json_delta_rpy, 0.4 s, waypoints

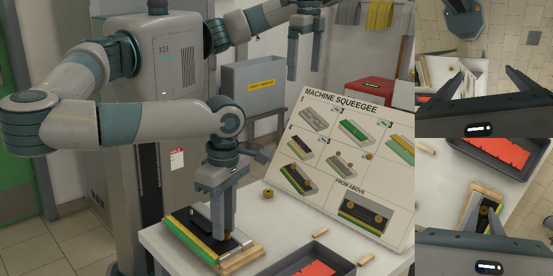R 557 -297 65, 0 0 -100, 7 -100 0, 27. L 452 204 296, 0 0 -100, 0 100 0, 128. Base. Camera 1005 -836 579, -62 68 -39, 75 67 -2

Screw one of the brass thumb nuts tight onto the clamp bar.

{"right": {"position": {"x": 0.1, "y": -0.3, "z": 0.0}, "rotation": {"roll": 0.0, "pitch": 0.1, "yaw": -22.8}, "grip": 0.00}, "left": {"position": {"x": 0.0, "y": 0.0, "z": 0.1}}, "base": {"forward": 0.1, "left": 0.0, "turn_left": 0.0}}
